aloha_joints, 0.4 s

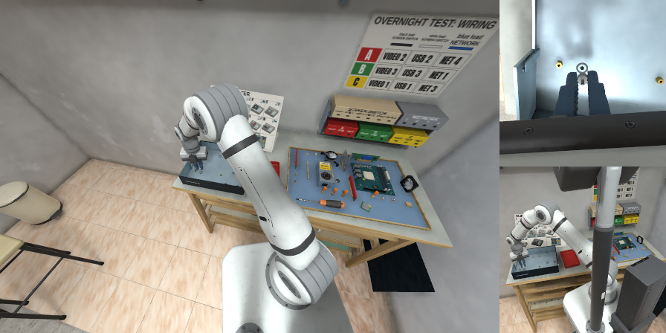R joints -33 43 90 0 47 37, 560 326 898, 0 0 -100, -7 -100 0, 11. Torso joints 505. Base. Camera 0 141 1536, 64 -8 -76, -12 -99 0
[-0.577, 0.753, 1.566, 0.001, 0.828, 0.644, 0.10, 0.505, 0.000, 0.000, 0.000]

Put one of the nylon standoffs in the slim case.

[-0.577, 0.784, 1.572, 0.001, 0.790, 0.644, 0.00, 0.505, 0.000, 0.000, 0.000]
